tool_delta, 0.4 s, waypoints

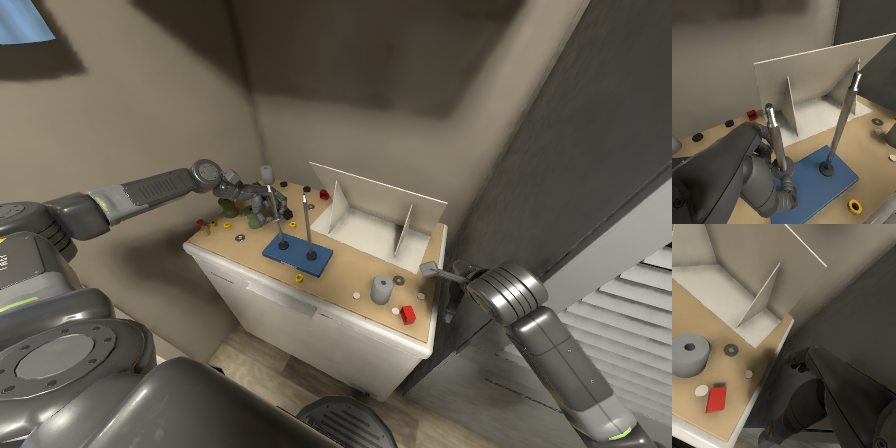R 271 490 265, 0 100 0, 39 0 92, 96, tips 15 -12 123, 21 106 124, 4 106 125, -13 107 122, -28 104 102. L -177 464 504, 42 87 -28, -56 1 -83, 17, tips 16 -24 107, 18 -68 108, 6 -45 63, -10 -43 56, -22 -42 50. Base. Head 23 44. Camera 1480, 0 70 72, 100 0 0

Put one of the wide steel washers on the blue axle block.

R500500500t500500500r500500500 L465500562500500500485t501493496i501510496m500500500r500500500l500500500 B500500500
